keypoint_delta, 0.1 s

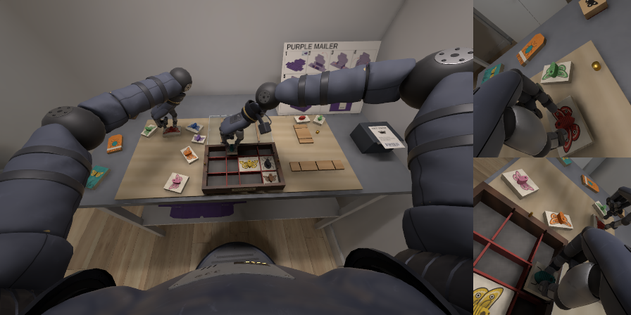R -20 450 376, -2 100 -1, -100 -2 -2, 1, tips 15 34 124, 16 56 126, 7 45 63, -10 42 56, -22 42 51. L -289 468 507, 0 100 0, 99 0 17, 14, tips 15 -26 125, 15 -67 126, 6 -44 74, -10 -40 66, -22 -39 60. Base. Camera 524, 0 81 58, 100 0 0

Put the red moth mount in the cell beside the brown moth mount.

R500505501495500500504500501t501512497i502488496m500499501r500499501l501500500 L500500500504500500495500499t500500500i500500500m500500500r500500500l500500500 B500500500
